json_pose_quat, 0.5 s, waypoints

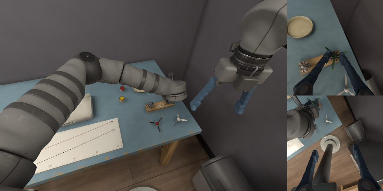R 367 -195 308, 0 0 -100, 0 -100 0, 124. L 617 -93 68, 59 -4 -81, -7 -100 0, 29. Camera 99 8 626, 68 7 -73, 10 -99 0
{"right": {"position": [0.367, -0.195, 0.308], "rotation": [0.001, -1.000, 0.001, 0.000], "gripper": 0.124}, "left": {"position": [0.617, -0.093, 0.068], "rotation": [0.010, 0.950, -0.032, 0.310], "gripper": 0.029}}

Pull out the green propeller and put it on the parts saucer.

{"left": {"position": [0.618, -0.093, 0.070], "rotation": [0.010, 0.950, -0.032, 0.311], "gripper": 0.000}}
